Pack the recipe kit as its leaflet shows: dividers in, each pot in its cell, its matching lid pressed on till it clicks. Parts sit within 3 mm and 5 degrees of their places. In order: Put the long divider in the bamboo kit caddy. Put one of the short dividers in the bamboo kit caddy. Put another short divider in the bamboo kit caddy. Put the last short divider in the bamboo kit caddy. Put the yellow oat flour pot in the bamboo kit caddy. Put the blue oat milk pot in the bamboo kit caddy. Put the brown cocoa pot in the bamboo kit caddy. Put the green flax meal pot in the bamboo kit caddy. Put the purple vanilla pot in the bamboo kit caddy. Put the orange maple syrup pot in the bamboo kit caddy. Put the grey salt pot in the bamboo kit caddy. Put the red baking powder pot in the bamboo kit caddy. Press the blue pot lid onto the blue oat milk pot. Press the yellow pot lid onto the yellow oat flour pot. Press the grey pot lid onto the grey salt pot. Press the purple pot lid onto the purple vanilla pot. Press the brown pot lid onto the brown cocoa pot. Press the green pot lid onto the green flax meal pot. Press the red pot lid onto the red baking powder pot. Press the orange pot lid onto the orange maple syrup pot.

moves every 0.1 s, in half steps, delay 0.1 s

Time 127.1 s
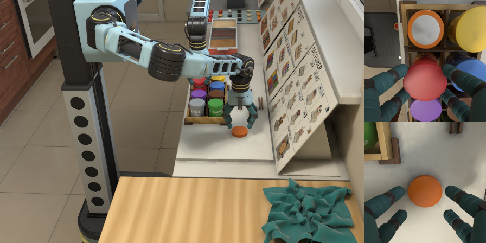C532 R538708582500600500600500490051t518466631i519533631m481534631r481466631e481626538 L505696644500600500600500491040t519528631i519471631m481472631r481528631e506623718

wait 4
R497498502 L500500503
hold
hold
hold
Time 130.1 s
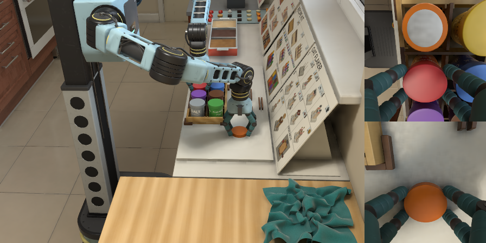C532 R538716582500600500600500490043t518471631i519530631m481531631r481470632e482630540 L505702644500600500600500491047t519531631i519468631m481469631r481531631e506626717

R500472503t500511497i500483496m500483496r500517496 L498474504t500501500
R496446505t500515496i500477493m500477493r500523493 L499452516t499502500i500499500m500499500r500502500
R493422513i500478494m500478494 L506438533m500499500
R483404534e499456493 L512440564
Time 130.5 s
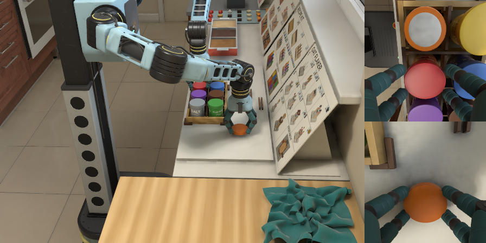C532 R538713583500600501600500490040t519472630i519529631m481529631r481472631e482629539 L505699644500600500600500491049t519533631i519467631m481467631r481533631e506625718

R474400558 L520450594
R464418587 L523466614
R456444610 L527476623
R449470623e523496530 L527484626e430484603
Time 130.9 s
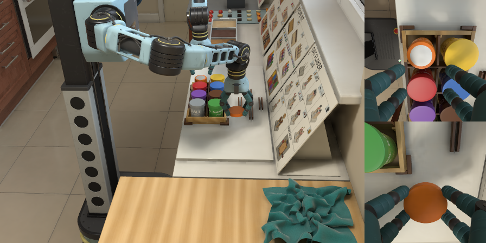C532 R534696593501600501600499490039t519473630i519528631m481529631r481472631e483621540 L509690659501600499600499491051t518534631i519466631m481467631r481534631e498619737

R446486629e544496562 L527486626
R444496630e545496571 L526486627
R444500630 L526488627
R444500630 L527490629
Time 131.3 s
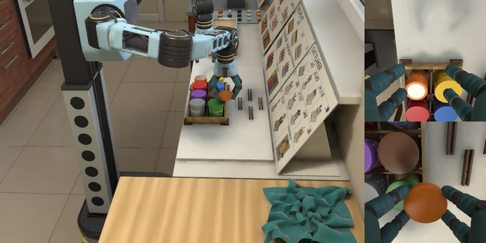C532 R526694614500600500600500490039t519473630i519528631m481529631r481472631e490620551 L514687680501600499600499491051t518534631i519466631m481467631r481534631e485618753

R444498630 L526496624
R444498630 L524510608
R446498629 L518522588
R446500629e522508607 L510522555
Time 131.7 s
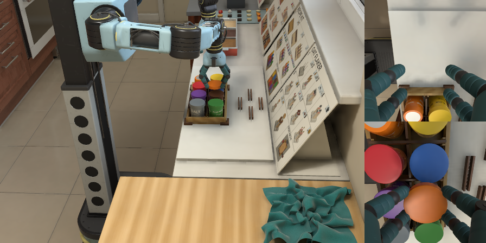C532 R517694635500600500600500490039t519473630i519528631m481529631r481472631e496622566 L518687699500600499600500491051t518534631i519466631m481467631r481534631e472619761

R446502626e516508615
R451510609 L501504507
R458516589
R473514557
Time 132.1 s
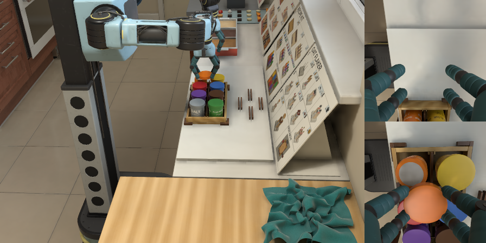C532 R510694654500600500600500490039t519473630i519528631m481529631r481472631e498623580 L519690705500600499600500491051t518534631i519466631m481467631r481534631e470619762

hold
R495502506
hold
hold
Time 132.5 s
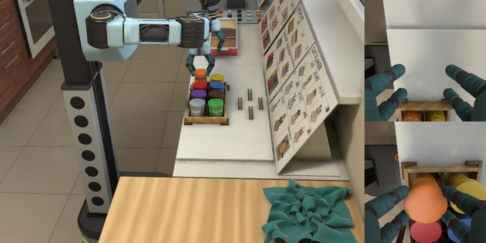C532 R507696661500600500600500490039t519473630i519528631m481529631r481472631e498625587 L519690705500600500600500491051t518534631i519466631m481467631r481534631e471619762

hold
Ri501479494m501480494r501521494
Ri501479494m501480494r501521494
R499500496i501479494m501480494r501521494 L498498497
Ri501479494m501480495r501521494
Ri501479494m501480495r501521494
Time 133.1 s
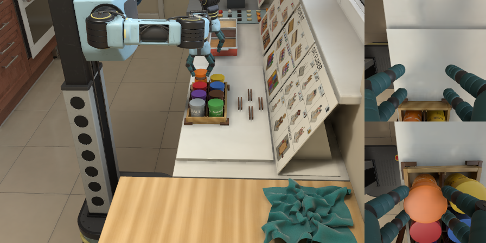C532 R507696661500600500600500490039t519473630i519528631m481528631r481472631e498625586 L519690705500600500600500491051t518534631i519466631m481467631r481534631e471619762

Ri502479494m502480495r502521494 L498498497
Ri502479494m502480494r502521494
Ri502479494m502480494r502521494
Ri502479494m502480494r502521494
R496502498t499520494i502469488m502469489r502531488
R495512496499498498500t499524491i502462483m502463484r502538483
R494520495t499525491i502462482m502462483r502538482
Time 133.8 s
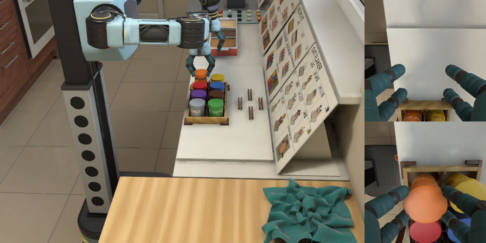C532 R507696661500600500600500490039t519473630i519528631m481528631r481472631e498625586 L519690704500600500600500491051t518534631i519466631m481467631r481534631e471619762

R495524496i502462482m502462483r502538482
R498532497i502462482m502462483r502538482
R498542497i502462482m502462482r502538482
R498540497i502462482m502462482r502538482
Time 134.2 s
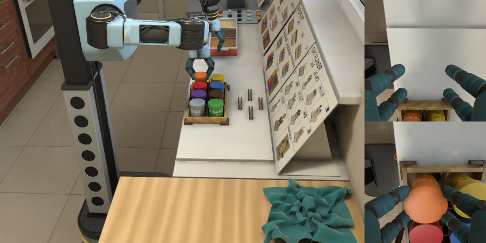C532 R506701660500600500600500491037t519474630i519527631m481528631r481473631e497628587 L519690704500600500600500491051t518534631i519466631m481467631r481534631e471619762

R498528497i502462482m502462483r502537482
R499520498
R499508498
R499504498500500503500
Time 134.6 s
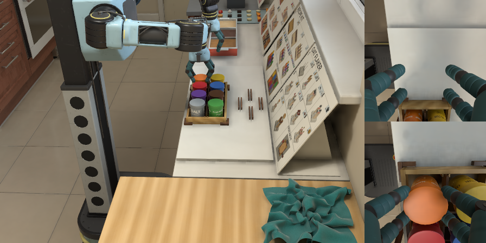C532 R506702660501600500600499491037t519474630i519527630m481528630r481473630e497628587 L519689704501600500600499491051t518534631i519466631m481467631r481534631e471619762

R498504497
R498504497
hold
hold
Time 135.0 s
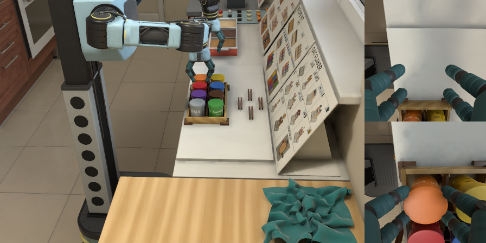C532 R506702660500600500600500491037t519474630i519527630m481528630r481473630e497628587 L519690704500600500600500491051t518534631i519466631m481467631r481534631e471619762

R498502497t499512497i500480494m500480494r500520494
R499500498t500499500i500499500m500499500r500499500
Rt500498500i500502500m500502500r500498500
Rt500497500i500504500m500504500r500497500
R496500498t500497500i500504500m500504500r500497500
R496498498
